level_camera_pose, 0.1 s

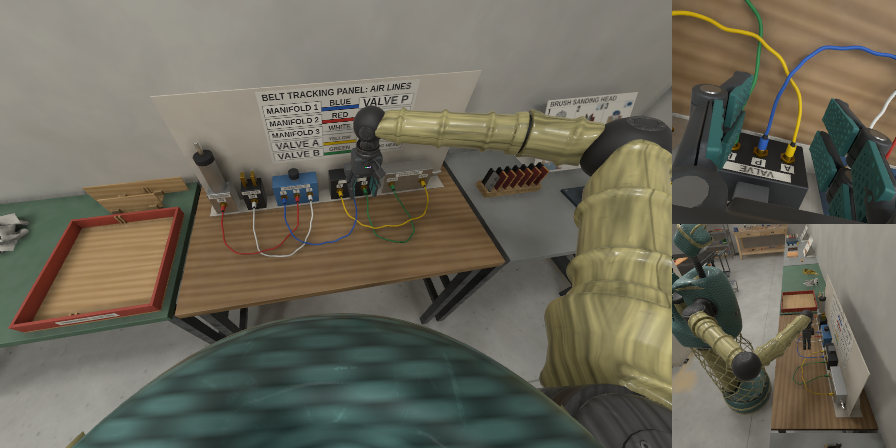R 85 586 583, 0 100 2, -99 0 -15, 60. Base. Head -3 53. Camera 783, 0 80 60, 100 0 0
R521647396500600502401500485060 B500500500 E500500

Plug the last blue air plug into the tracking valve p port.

R521646395500600501401500485060
